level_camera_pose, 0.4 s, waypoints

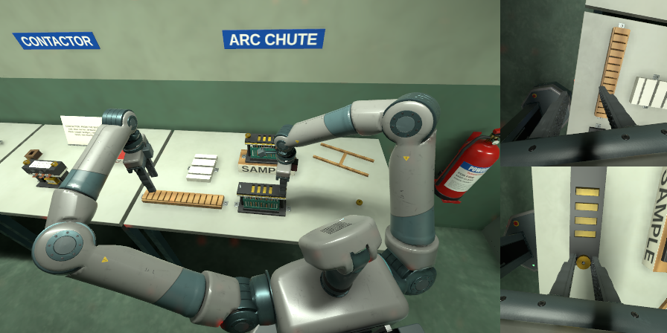R 90 775 600, 0 100 0, 23 0 97, 29. L -382 646 549, 0 100 0, -17 0 98, 60. Base. Camera 923, -4 73 68, 100 6 0
R522694400500600500523500597029 L405661387500600500483500598060 B500500500

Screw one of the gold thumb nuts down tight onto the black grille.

R522693400500600500494500600035 L404661387
